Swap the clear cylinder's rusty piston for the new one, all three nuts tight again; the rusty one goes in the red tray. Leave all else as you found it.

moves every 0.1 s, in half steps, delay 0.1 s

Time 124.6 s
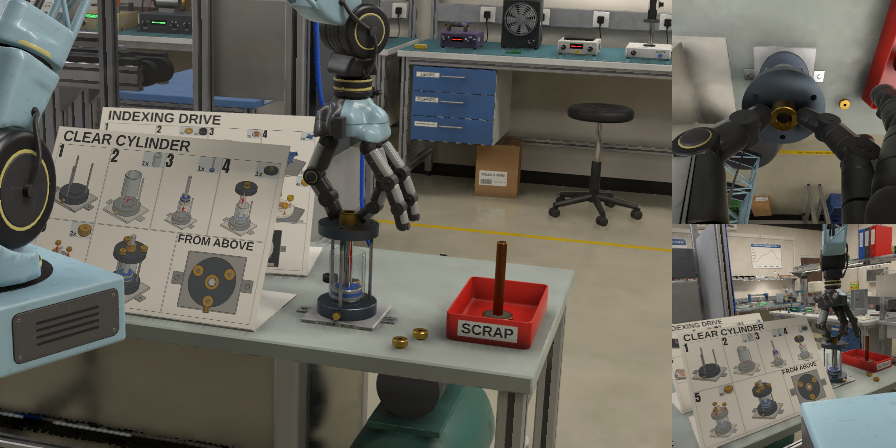C515 R509604676500600500595500467024t500475675i530594676m500523678r470595676e433466621

R498508499
R498508499
R500510500
R500510500
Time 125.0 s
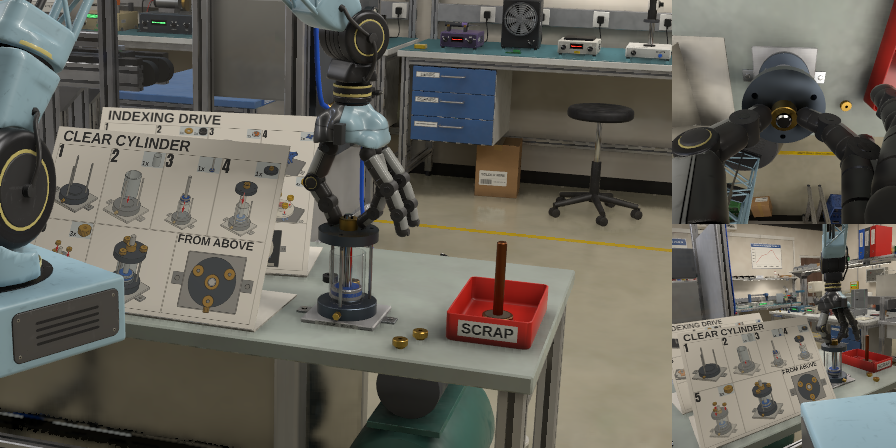C515 R508606676500600500595500468024t500475675i530594676m500523678r470595676e434467622

R500510500
R501510498
R500510500
R500510500
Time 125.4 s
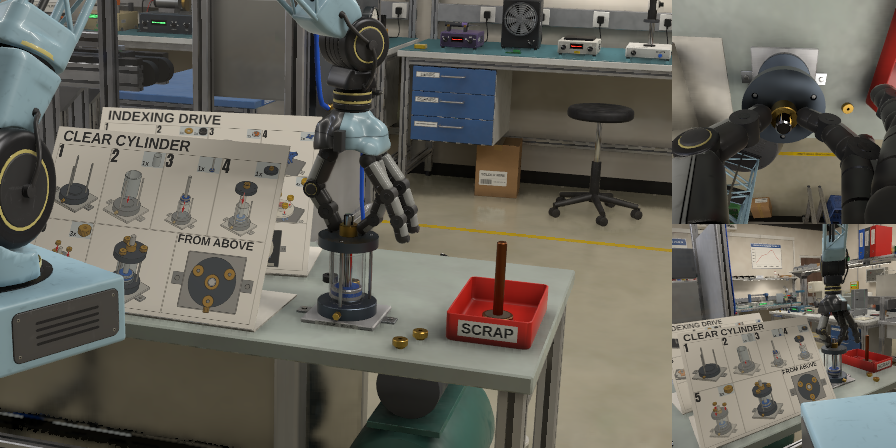C515 R509608676500600500595500468024t500475675i530594676m500523678r470595676e435468623

R500508500
R500506500
R500504500
R498502499
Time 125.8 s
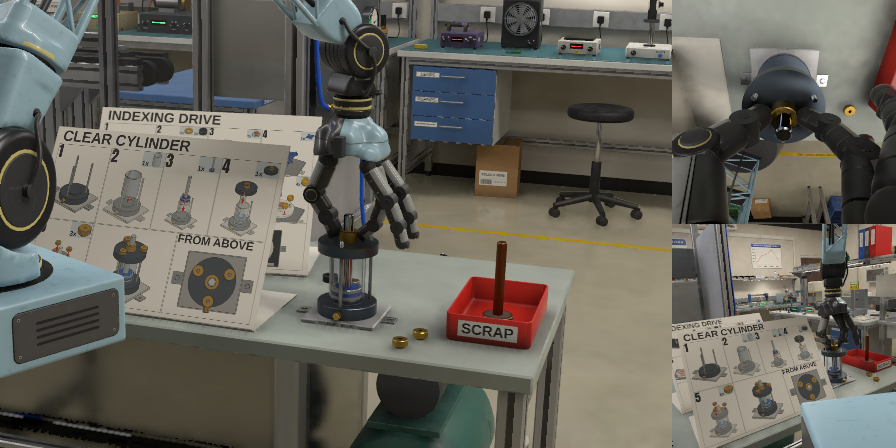C515 R509611676500600500595500467024t500475675i530594676m500523678r470595676e436469624

R501502498
R500502500
R500502500
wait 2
R501502498t500507498m500489497
Rt500501500m500499500
Rt500499500m500501500
hold
